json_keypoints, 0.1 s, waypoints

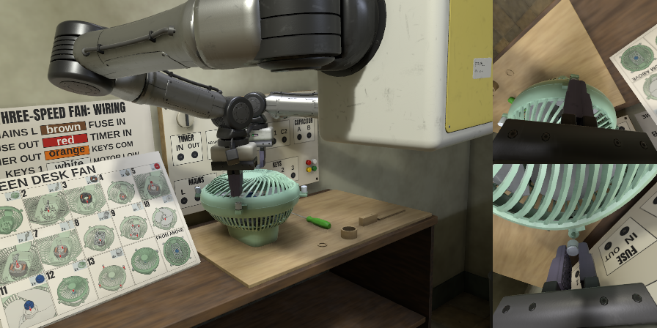R 618 -178 185, 0 0 -100, 76 65 0, 14. L 415 58 188, 0 0 -100, 76 65 0, 0. Base. Camera -314 591 431, 77 -60 -20, -62 -78 -6
{"right": {"points": [618.8, -177.6, 305.0, 605.3, -188.7, 185.1, 631.2, -166.6, 185.0]}, "left": {"points": [415.0, 57.8, 308.5, 422.6, 64.4, 188.5, 407.5, 51.3, 188.5]}, "base": [0.0, 0.0, 0.000]}

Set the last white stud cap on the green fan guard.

{"right": {"points": [619.9, -177.6, 296.7, 608.7, -187.6, 176.7, 630.2, -167.7, 176.6]}, "left": {"points": [415.9, 57.9, 309.2, 423.4, 64.6, 189.2, 408.2, 51.2, 189.2]}}
